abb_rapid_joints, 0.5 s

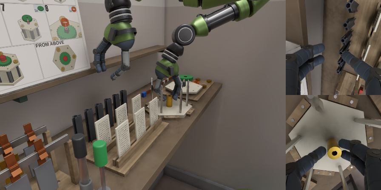R joints -40 23 44 10 -34 160, 482 123 55, -4 -11 -99, -59 -80 11, 23, tips 0 -21 145, 12 17 146, -12 19 147. L joints 15 14 84 -7 -113 -9, 560 365 202, 39 12 -91, -91 -8 -40, 31, tips 0 24 146, 12 -23 147, -12 -23 147. Torso joints 842. Base. Camera 134 777 351, 55 -75 -36, -81 -58 -3
T_ROB_R: MoveAbsJ [-40.4,22.7,44.5,9.7,-34.2,159.8], vmax, fine, tool0;
T_ROB_R: g_MoveTo 22.7;
T_ROB_R: Set_thumb [0.0,-21.3,144.8];
T_ROB_R: Set_index [11.5,17.5,146.2];
T_ROB_R: Set_middle [-11.5,19.4,146.7];
T_ROB_L: MoveAbsJ [14.9,13.8,83.6,-7.2,-112.5,-9.1], vmax, fine, tool0;
T_ROB_L: g_MoveTo 30.5;
T_ROB_L: Set_thumb [0.0,24.4,145.6];
T_ROB_L: Set_index [11.5,-23.2,146.5];
T_ROB_L: Set_middle [-11.5,-23.2,146.5];
Set_torso [842.3];
Set_base [0.0,0.0,0.0];

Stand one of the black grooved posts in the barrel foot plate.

T_ROB_R: MoveAbsJ [-40.1,16.6,66.4,7.6,-49.7,163.0], vmax, fine, tool0;
T_ROB_R: g_MoveTo 99.8;
T_ROB_R: Set_thumb [0.0,-58.4,145.1];
T_ROB_R: Set_index [11.5,58.2,146.4];
T_ROB_R: Set_middle [-11.5,58.1,146.2];
T_ROB_L: MoveAbsJ [11.7,13.0,85.7,-6.2,-114.3,-5.3], vmax, fine, tool0;
T_ROB_L: g_MoveTo 30.8;
T_ROB_L: Set_thumb [0.0,23.6,145.6];
T_ROB_L: Set_index [11.5,-23.0,146.4];
T_ROB_L: Set_middle [-11.5,-23.0,146.4];
Set_base [0.1,-0.1,0.0];
